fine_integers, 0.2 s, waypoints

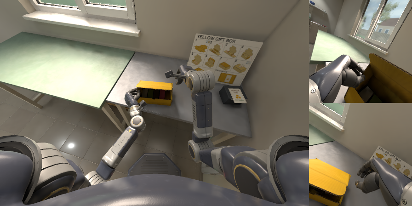R 515 -125 213, 28 15 -95, 95 -15 26, 15, tips 15 32 124, 21 61 125, 4 61 125, -12 62 122, -28 64 110. L 527 109 103, 88 -31 -37, -42 -87 -28, 0, tips 16 -39 124, 22 -54 127, 4 -50 125, -12 -48 120, -28 -49 109. Base. Head 0 58. Camera 100 0 645, 53 0 -85, 0 -100 0
51540,-12487,21292,22786,19988,4769,1458,1486,3179,12407,2075,6141,12509,400,6132,12505,-1228,6188,12178,-2796,6387,10952,52708,10875,10335,24510,-8096,17601,0,1607,-3915,12381,2228,-5442,12664,445,-4975,12472,-1200,-4773,11981,-2752,-4940,10938,0,0,0,-12,10138

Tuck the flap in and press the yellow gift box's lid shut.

52091,-11084,22458,21983,21010,2828,1391,1517,3204,12403,2077,6137,12510,404,6059,12511,-1219,6226,12191,-2776,6322,10946,52721,10673,9911,24524,-8246,17458,0,1193,-6546,11157,1825,-2928,11455,457,-4752,12363,-1179,-4604,11901,-2755,-4996,10935,7,6,1,-6,10135
